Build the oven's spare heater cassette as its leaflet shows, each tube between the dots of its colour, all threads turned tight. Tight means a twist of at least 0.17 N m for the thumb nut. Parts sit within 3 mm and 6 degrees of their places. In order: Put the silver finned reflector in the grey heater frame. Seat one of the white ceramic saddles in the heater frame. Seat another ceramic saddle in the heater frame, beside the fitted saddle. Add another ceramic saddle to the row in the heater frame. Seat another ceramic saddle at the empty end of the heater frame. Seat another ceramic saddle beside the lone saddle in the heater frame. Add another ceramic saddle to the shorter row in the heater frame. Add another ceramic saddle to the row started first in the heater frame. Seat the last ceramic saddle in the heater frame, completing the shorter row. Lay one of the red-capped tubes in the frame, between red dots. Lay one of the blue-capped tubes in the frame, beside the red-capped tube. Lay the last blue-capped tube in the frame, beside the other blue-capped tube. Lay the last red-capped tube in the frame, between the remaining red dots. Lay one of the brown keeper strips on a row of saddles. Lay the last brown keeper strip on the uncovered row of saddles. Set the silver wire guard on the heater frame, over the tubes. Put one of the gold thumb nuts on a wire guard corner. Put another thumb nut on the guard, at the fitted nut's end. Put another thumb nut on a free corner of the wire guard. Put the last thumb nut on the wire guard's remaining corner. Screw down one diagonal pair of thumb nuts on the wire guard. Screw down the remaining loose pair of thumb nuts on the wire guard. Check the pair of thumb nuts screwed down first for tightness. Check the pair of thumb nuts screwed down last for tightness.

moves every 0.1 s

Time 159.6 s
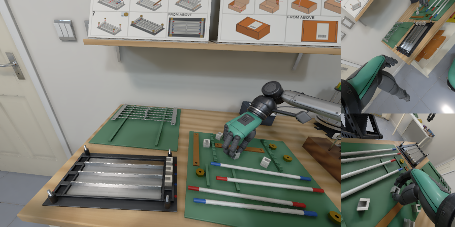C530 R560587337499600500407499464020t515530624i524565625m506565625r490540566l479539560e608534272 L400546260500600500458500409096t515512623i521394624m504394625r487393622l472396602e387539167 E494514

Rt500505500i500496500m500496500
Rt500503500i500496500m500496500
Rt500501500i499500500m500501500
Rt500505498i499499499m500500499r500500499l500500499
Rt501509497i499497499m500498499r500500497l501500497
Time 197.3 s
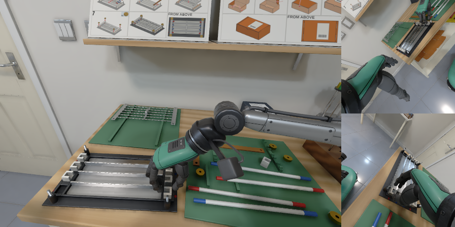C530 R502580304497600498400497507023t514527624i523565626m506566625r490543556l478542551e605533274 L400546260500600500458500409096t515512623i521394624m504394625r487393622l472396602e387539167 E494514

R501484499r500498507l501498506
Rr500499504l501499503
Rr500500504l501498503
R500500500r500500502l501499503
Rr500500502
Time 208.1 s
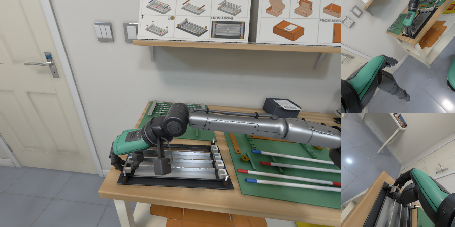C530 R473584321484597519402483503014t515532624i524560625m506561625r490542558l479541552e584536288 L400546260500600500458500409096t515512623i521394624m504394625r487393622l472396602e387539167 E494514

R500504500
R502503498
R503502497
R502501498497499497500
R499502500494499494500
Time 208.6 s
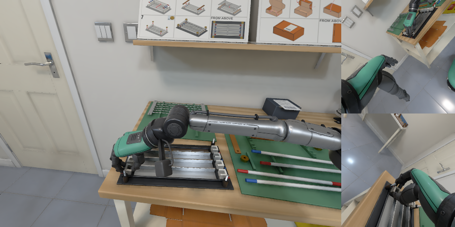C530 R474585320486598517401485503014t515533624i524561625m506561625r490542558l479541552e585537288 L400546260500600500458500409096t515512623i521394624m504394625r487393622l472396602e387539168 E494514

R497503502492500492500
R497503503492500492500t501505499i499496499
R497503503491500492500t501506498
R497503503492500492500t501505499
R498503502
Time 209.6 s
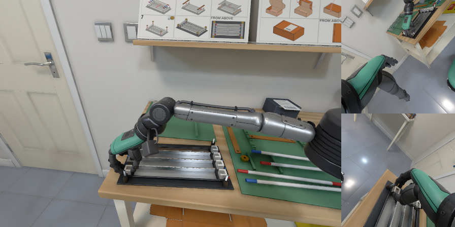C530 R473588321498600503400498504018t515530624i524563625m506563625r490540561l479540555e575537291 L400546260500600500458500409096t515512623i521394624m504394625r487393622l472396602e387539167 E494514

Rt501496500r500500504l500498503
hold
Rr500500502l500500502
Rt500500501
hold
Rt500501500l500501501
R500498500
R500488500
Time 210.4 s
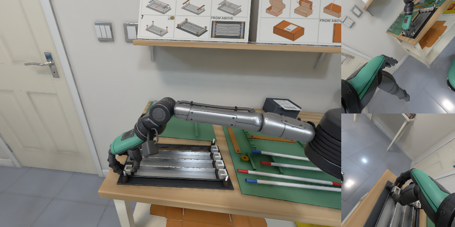C530 R473588321498600503400498504024t515527624i524566625m506566625r490540566l478539560e575537291 L400546260500600500458500409096t515512623i521394624m504394625r487393622l472396602e387539167 E494514

R503476500500501500500e503487499
R516472501500505500500e514483495
R531475501500510500500e529485489
R545485502499514500500e541490483
R554495502499517501500e548494477
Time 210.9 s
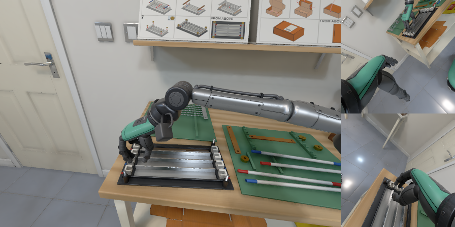C530 R484577321498600503401498517024t515528624i524566625m506566625r490540566l478539560e586530287 L400546260500600500458500409096t515512623i521394624m504394625r487393622l472396602e387539168 E494514

R558500502499519501500
R558499502499519501500
R558500502499519500500
R558500502499519500500
R558500502499518500500e535504462
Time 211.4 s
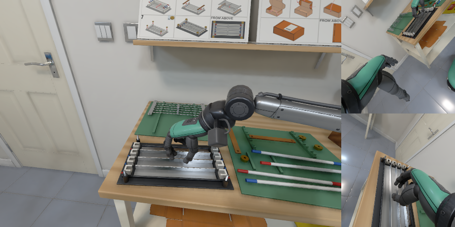C530 R514577322497600503413496549024t515528624i524566625m506566625r490540566l478539560e610531269 L400546260500600500458500409096t515512623i521394624m504394625r487393622l472396602e387539167 E494514

R558500503498518500500e531504461
R558500503499519500500e527505460
R558500502499519500500
R557500502499518500500
R557499503499518500500
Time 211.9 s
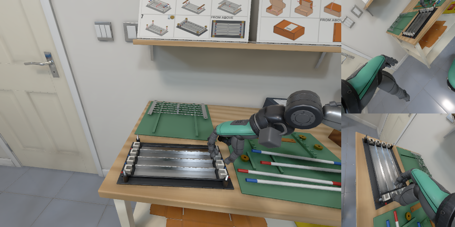C530 R541576323497600502431496573024t515528624i524566625m506566625r490540566l478539560e624535248 L400546260500600500458500409096t515512623i521394624m504394625r487393622l472396602e387539167 E494514

R558499503499519500500
R558499503499519500500
R558500503499519500500
R557500503499518500500
R558500502499518500500
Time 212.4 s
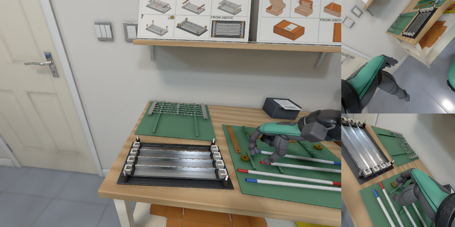C530 R574576324496600501462497592024t515528624i524566625m506566625r490540566l478539560e629539229 L400546260500600500458500409096t515512623i521394624m504394625r487393622l472396602e387539167 E494514

R558499503499519500500
R558500503499519500500e502506480
R557500503499519500500e501506484
R556502503499518500500e501505487
R551504502499518500500e501502490
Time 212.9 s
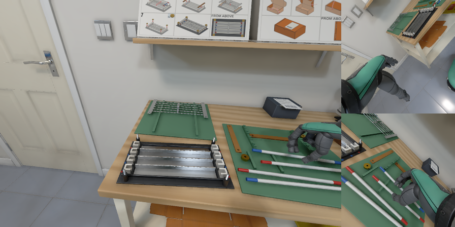C531 R604576324495600501494499600024t515528624i524566625m506566625r490540566l478539560e630541219 L400545260500600500458500409096t515512623i521394624m504394625r487393622l472396602e387538167 E494514

R535512501499515500500e500502493
R516518501500511500500
R504515501500506500500
hold
R500501499
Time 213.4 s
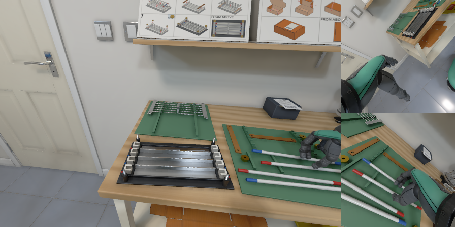C530 R613582324495600501511500599024t515528624i524566625m506566625r490540566l478539560e630541217 L400546260500600500458500409096t515512623i521394624m504394625r487393622l472396602e387538167 E494514

R500500499
hold
hold
hold
R500504499500500499500
R500510499500500498500
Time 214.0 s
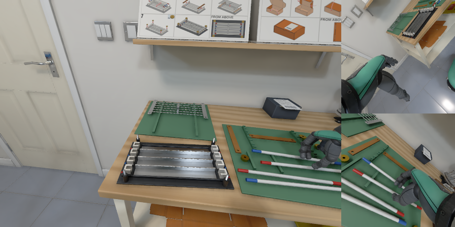C530 R614583324496600501511499599024t515528624i524566625m506566625r490540566l478539560e630542217 L400546260500600500458500409096t515512623i521394624m504394625r487393622l472396602e387539167 E494514

R500514499
R500514500501500499500
R500509500
hold
hold
Rt500502500i500497500m500498500
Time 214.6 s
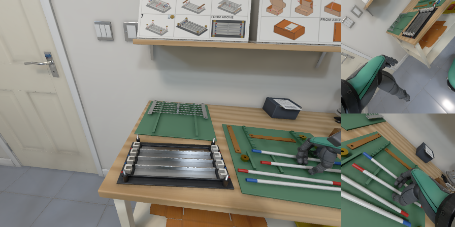C530 R614588324497600502511499599024t515528624i524566625m506566625r490540566l478539560e630541216 L400546260500600500458500409096t515512623i521394624m504394625r487393622l472396602e387539167 E494514

Rt500504500i500495500m500496500
Ri500495500m500496500
Rt500504500i500494500m500496500
Rt499504500i500494500m500496500
Ri500494500m500496500
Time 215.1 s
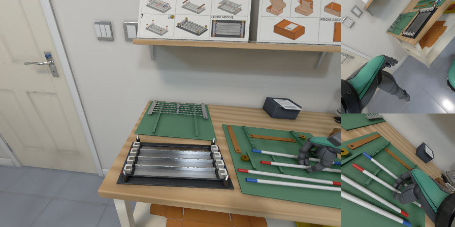C530 R614588324497600502511499599012t515533624i524559626m506561625r490540566l478539560e630541216 L400546260500600500458500409096t515512623i521394624m504394625r487393622l472396602e387538167 E494514

Rt500504500i500494500m500496500
Rt500504500i500494500m500495500
Rt500499500i500499499m500495500
Ri499500499m500495500
Rt500505499i499495499m500500499
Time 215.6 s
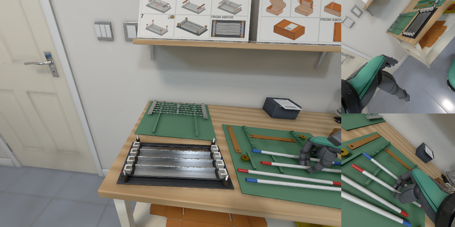C530 R614588324497600502511499599008t515532625i524555625m506554626r490540566l478539560e630541216 L400546260500600500458500409096t515512623i521394624m504394625r487393622l472396602e387539167 E494514

Rt501512497i499493499m500499499r500500499l501500498
Rt501516496i498491498m500498498r500500497
Rm500496498l501500497
R500499500r500500497
R500489500i498491496m499496498r500500497l501500497
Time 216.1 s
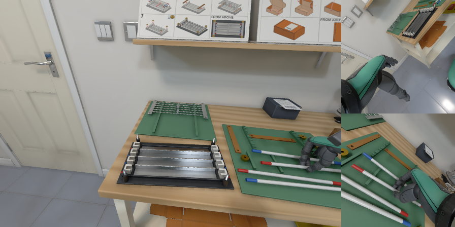C530 R614588324497600501511499599005t514535625i524554627m507555625r490540563l479539557e630541216 L400546260500600500458500409096t515512623i521394624m504394625r487393622l472396602e387538167 E494514

R497478500t502513496
R484472502r500500497l500500498
R469475505500500499500r500500497l500500498
R455485508500499499500
R447494510499499499500r500501497l500501498
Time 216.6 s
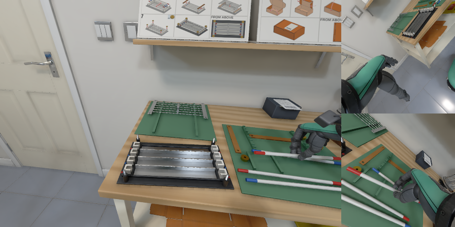C530 R602577326498600502511498599005t514535625i524553626m506556625r490540559l479539554e630540222 L400546260500600500458500409096t515512623i521394624m504394625r487393622l472396602e387539168 E494514

R443500510499499499500
R443500510500499499500
R443500510500499499500t504513496r499501499l500501499
R444500510500499499500e489491543
R443499510500499499500e484488545
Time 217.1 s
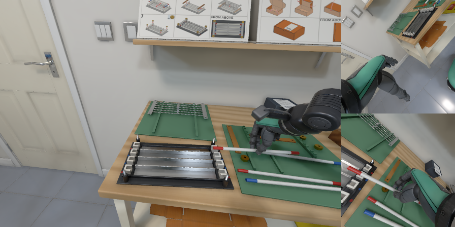C530 R570578333500600501509499600005t514535625i524554626m506556625r490542557l478541552e626537242 L400546260500600500458500409096t515512623i521394624m504394625r487393622l472396602e387539167 E494514

R444498510501499499500r500502499l500501499e480487545
R443500509500499499500
R444500510500499499500
R444499510
R444500510500499499500e463492542
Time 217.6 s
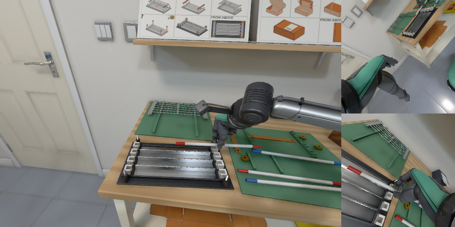C530 R541577338502600501508499600005t514535625i524554626m506556625r490543556l478542551e613531266 L400546260500600500458500409096t515512623i521394624m504394625r487393622l472396602e387539167 E494514

R443500510e458491540
R443499510501499499500e456492536
R444499509501499499500e454494532
R448501509e454496527
R463505507500499499500
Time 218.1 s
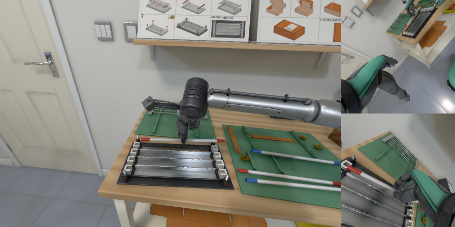C530 R513578344504600501506499600005t514535625i524554626m506556625r490543556l478542551e591528284 L400546260500600500458500409096t515512623i521394624m504394625r487393622l472396602e387539167 E494514

R481509503
R494509500
R499504500501499500500
R500501500
R500500500
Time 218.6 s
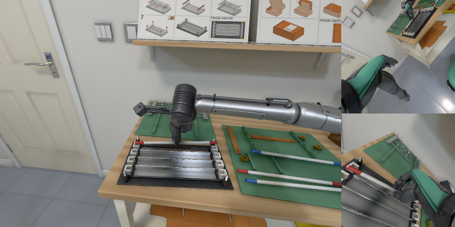C530 R510581345505600501505499600005t514535625i524554626m506556625r490543556l478542551e586529287 L400546260500600500458500409096t515512623i521394624m504394625r487393622l472396602e387539167 E494514

hold
hold
hold
R498502501499507495500
R496504502499512491500
R495507501500510493500t505513496i498491497
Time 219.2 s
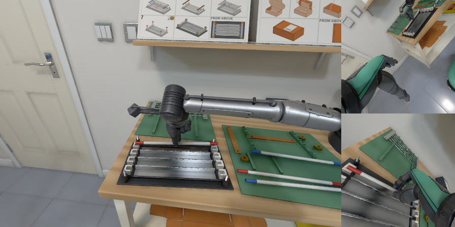C530 R509582345512599499515499599005t514535625i524554626m506556625r490543556l478542551e581529289 L400546260500600500458500409096t515512623i521394624m504394625r487393622l472396602e387539167 E494514

R498508501
R498506500
R497503500
R497503500500500502500
R499505500500500503500
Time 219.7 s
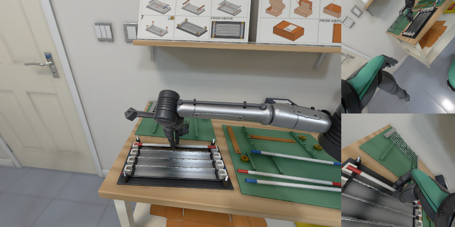C530 R508585345512599499517499599005t515535625i525553626m506555625r490543556l478542551e578530290 L400546260500600500458500409096t515512623i521394624m504394625r487393622l472396602e387539167 E494514

R501504500500500503500
R502503499500500502500t503510497i498493497m500498499
Rt501503499i499498499m500499500
Rt500499500i500501500m500501500
Rt500498500i500501500m500501500
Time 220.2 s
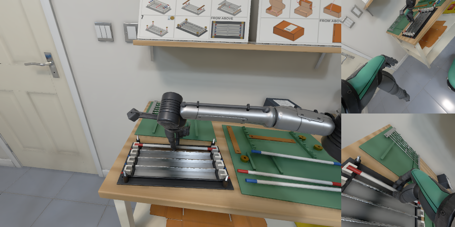C530 R508586345509600499517499599007t515534625i525555626m506556625r490543556l478542551e579531289 L400546260500600500458500409096t515512623i521394624m504394625r487393622l472396602e387539167 E494514

Rt500498500i500502500m500502500
Rt500497500i500502500m500503500
Rt500493500i500507500m500506500r500499501l500499501
Rt500492500i499508499r500499502l500500503
Rr500498506l500499504
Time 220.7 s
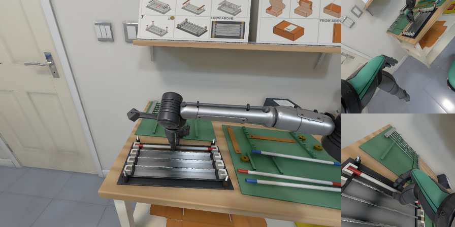C530 R508586345509600499517499599015t515532624i524562626m506562625r490542557l478541553e579531289 L400546260500600500458500409096t515512623i521394624m504394625r487393622l472396602e387539167 E494514

Rt500493500r500499504l501497504
Rt500493501i500501500r500498506l501498505
Rt500493501r500499505l500500503
Rl500501503
Rt499492502l500500502
Rr500500501
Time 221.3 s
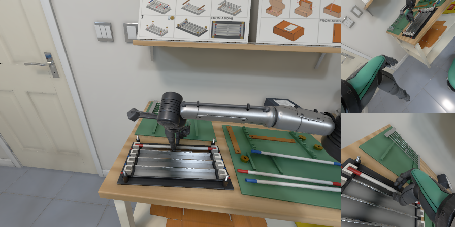C530 R508586345509600499517499599018t515530623i524564625m506563625r490540565l478540559e579531289 L400546260500600500458500409096t515512623i521394624m504394625r487393622l472396602e387539167 E494514

R500498499
R500489499t499492502
R504478498t500497501m500501500l501500500e504488497
R519475498500500501500t500504499e518488492
R536480497t501506499e534491485
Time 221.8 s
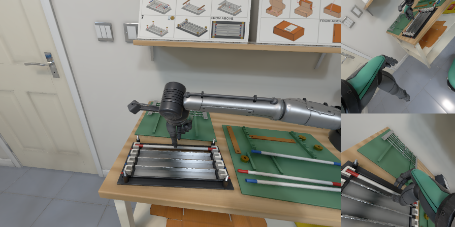C530 R511579345509600499517499599023t515525625i524564625m506563625r490540566l479539559e582527288 L400546260500600500458500409096t515512623i521394624m504394625r487393622l472396602e387539167 E494514

R550489496500500502500
R555495496t500502500m500501500
R557500495500500502500
R557500495i500501500e545506466
R557500495500500502500e541505463
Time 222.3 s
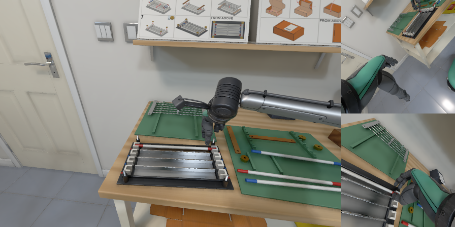C530 R535577343506600500517499599020t515529624i524564625m506564625r490540566l479539559e605529274 L400546260500600500458500409096t515512623i521394624m504394625r487393622l472396602e387539167 E494514

R557499495t500499500
R558499495500500502500
R557500496i500501500m500501500
R557500496500500502500
R557500495t500499500
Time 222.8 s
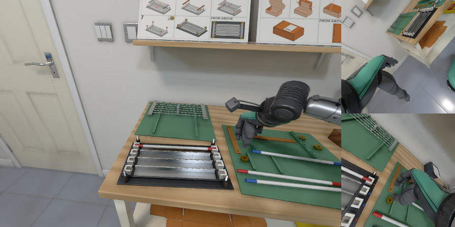C530 R568577340502600500516499599022t515529624i524565625m506565625r490540566l479539559e622534253 L400546260500600500458500409096t515512623i521394624m504394625r487393622l472396602e387539167 E494514

R557500495500500502500
R557500495500500502500
R557500496500500502500
R557500496500500502500i500501500m500501500
R555501496
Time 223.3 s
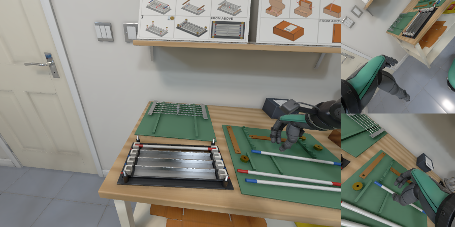C530 R597577337499600501516500599023t515528624i524566625m506566625r490540566l479539559e628538235 L400546260500600500458500409096t515512623i521394624m504394625r487393622l472396602e387539167 E494514

R551504496500500502500
R534512497500500502500
R516518498501500502500
R504514500
R500506500500500501500
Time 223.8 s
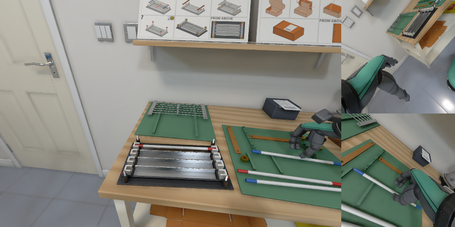C530 R613582335496600501516499599024t515528624i524566625m506566625r490540566l479539559e629539228 L400546260500600500458500409096t515512623i521394624m504394625r487393622l472396602e387539167 E494514

hold
hold
hold
R500505500
R501511500501500499500
R501515500
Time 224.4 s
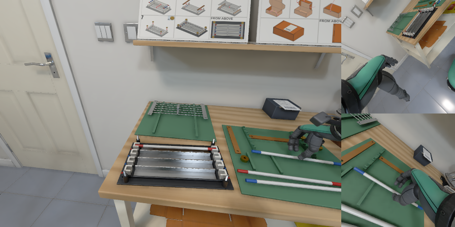C530 R613585335496600501516499599024t515528624i524566625m506566625r490540566l479539559e629539228 L400546260500600500458500409096t515512623i521394624m504394625r487393622l472396602e387539167 E494514

R500514500
R500509500
hold
R500500500500501500500
Rt500503500i500497500m500498500
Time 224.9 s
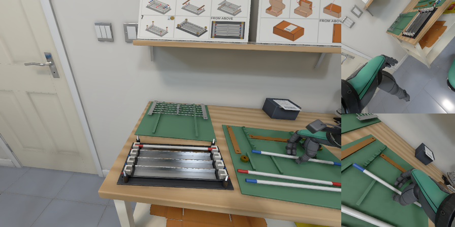C530 R613589335496600502517499599024t515528624i524566625m506566625r490540566l479539559e629539227 L400546260500600500458500409096t515512623i521394624m504394625r487393622l472396602e387539167 E494514

Rt500505500i500495500m500495500
Rt500505500
Rt500505500i500495500m500495500
Rt500504500i500495500m500495500
Rt500504500i500495500m500495500
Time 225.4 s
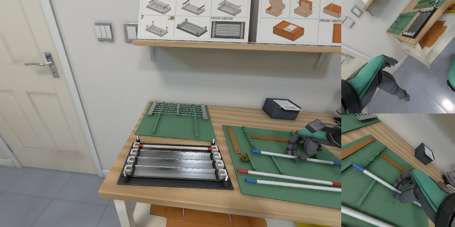C530 R613589335496600502517499599012t515533624i524561625m506561625r490540566l479539559e629539227 L400546260500600500458500409096t515512623i521394624m504394625r487393622l472396602e387539167 E494514

Rt500505500i500495500m500495500
Rt500500499m500495500
Rt500504498i499498499m500499499
Rt501509497i498497498m500498498r500500498l500500498
R500498500t502514496i498496498m500497497r500500497
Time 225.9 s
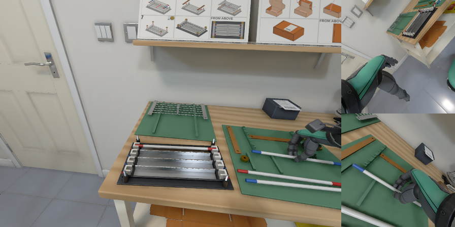C530 R613589335496600502517499599007t515534624i524556625m506557626r490540566l479539559e629539227 L400546260500600500458500409096t515512623i521394624m504394625r487393622l472396602e387539167 E494514

R500488500l501500497
R498477500t501511497m500495498r500500497
R486472499500499500500t501510497i499494498r500500497l501501498
R471475499l500500498
R456484500500499499500r500500497l500500498
